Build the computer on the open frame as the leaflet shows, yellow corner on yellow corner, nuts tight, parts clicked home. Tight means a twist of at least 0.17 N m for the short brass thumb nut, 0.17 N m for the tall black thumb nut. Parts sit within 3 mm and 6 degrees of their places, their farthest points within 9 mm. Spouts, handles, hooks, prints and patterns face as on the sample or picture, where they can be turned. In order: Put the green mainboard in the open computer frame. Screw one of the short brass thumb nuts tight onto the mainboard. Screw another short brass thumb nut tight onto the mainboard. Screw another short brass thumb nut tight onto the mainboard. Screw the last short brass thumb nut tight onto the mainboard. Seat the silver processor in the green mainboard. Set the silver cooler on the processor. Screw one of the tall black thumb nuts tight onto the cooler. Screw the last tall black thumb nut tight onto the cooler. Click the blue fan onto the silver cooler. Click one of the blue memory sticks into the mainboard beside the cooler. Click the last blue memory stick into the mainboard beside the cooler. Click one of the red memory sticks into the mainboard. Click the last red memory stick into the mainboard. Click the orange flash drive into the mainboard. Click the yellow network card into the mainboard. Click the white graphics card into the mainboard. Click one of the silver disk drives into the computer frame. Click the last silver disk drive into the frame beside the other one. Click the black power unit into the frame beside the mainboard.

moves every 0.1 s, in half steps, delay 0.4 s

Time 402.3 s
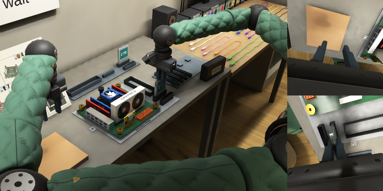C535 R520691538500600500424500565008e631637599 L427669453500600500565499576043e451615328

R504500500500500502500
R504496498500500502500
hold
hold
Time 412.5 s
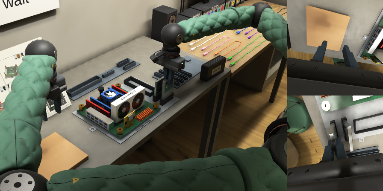C535 R528686532500600500424500565008e634634600 L427669453501600500565500576043e451616328

R504508500
R504504500
hold
hold
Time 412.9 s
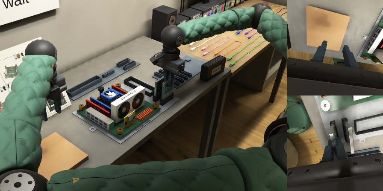C535 R527689532500600500424500565008e634636600 L427669453501600500565500576043e451616328

hold
R502500500
R502506500
R502508500
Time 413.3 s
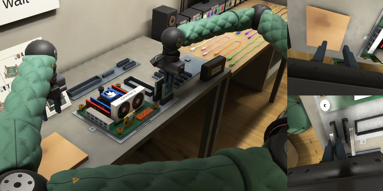C535 R528690532500600500424500565008e634636600 L427669453501600500565500576043e451616328

R504512500
R504516502
R504518502
hold
hold
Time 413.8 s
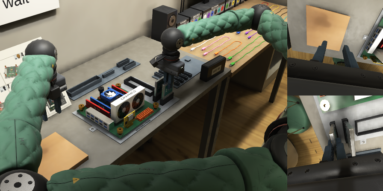C535 R527691532500600500424500565008e634637600 L427669453500600500565499576043e451616328

R504508500
R504502500500500500511
R504500500
hold
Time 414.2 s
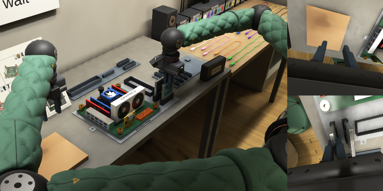C535 R527691532500600500424500565008e634637600 L427669453500600500565499576043e451616328

R504498500
hold
hold
hold
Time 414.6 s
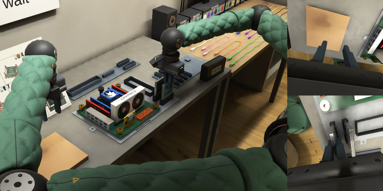C535 R527691532500600500424500565015e634637600 L427669453501600500565500576043e451616329

hold
R502472500e492486500 Le496504512
R504444502e492474498
R506430504e500470500
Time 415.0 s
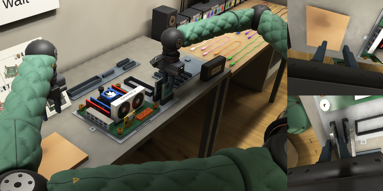C535 R528691532500600500424500565019e634637600 L427669453500600500565500576043e451616328

R514434508
R533446529
R553464551500502500500
R571480565
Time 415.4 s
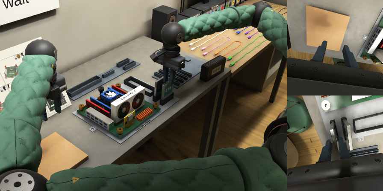C535 R528683532500600500424500565019e634634600 L427669453501600500565500576043e451616328

R579488571500502500540
R581494573500504500540e602504496
R579498573500504498540
R577502573500502498520
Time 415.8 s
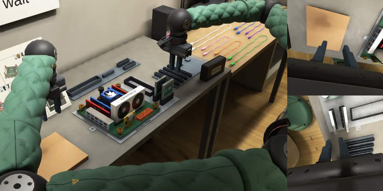C535 R536674540500600500425500566019e644629600 L427669453501600500565499576043e451616328

R577506571500502500500
R577506571500504500500
R577508569
R577512571502504500500e582504473
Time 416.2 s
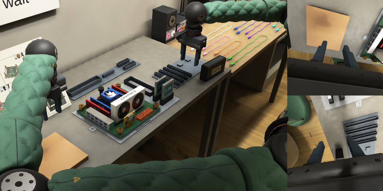C535 R553673557500600500426500567060e668630600 L427669453500600500565500576043e451616328

R577514571
R573518567500502500500
R569526563500504498500
R551528547
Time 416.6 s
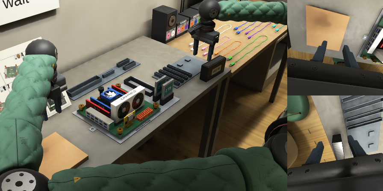C535 R569675573500600499428500569064e691633595 L427669453500600500565500576043e451616328

R533526529
R514514510
hold
hold
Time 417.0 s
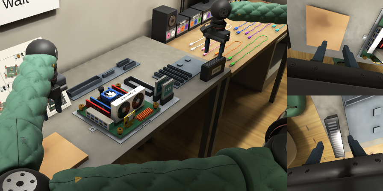C535 R585681588500600500429500571064e709635588 L428669453500600500565500576043e451616328

hold
hold
hold
hold
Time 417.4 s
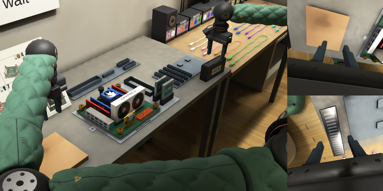C535 R588684591500600500429501571064e714636586 L427669453500600500565500576043e451616329

R498496496
hold
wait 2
R500514494
R500532492500502502500
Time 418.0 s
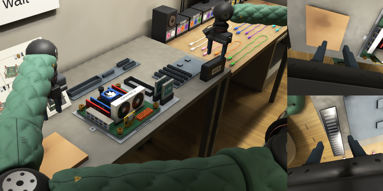C535 R587684591500600500430500571064e714636586 L427669453500600500565500576043e451616329

R500542494
R500546496
R500540498
R500528498
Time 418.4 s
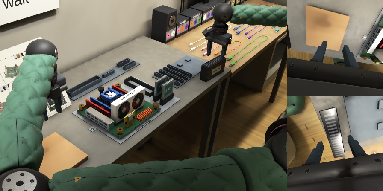C535 R587686590500600500430500571064e713636586 L427669453500600500565500576043e451616329

R500512498
hold
hold
R500496496500500500460
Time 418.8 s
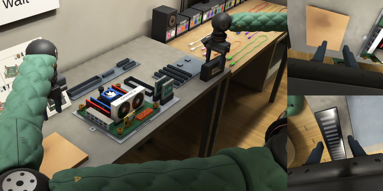C535 R587696590500600499430500572064e714637586 L427669453500600500565500576043e451616329

R500496496500500500460
R500496498502500500460
R502496498502500500460
R502496498500500500490
R500496498500500500490
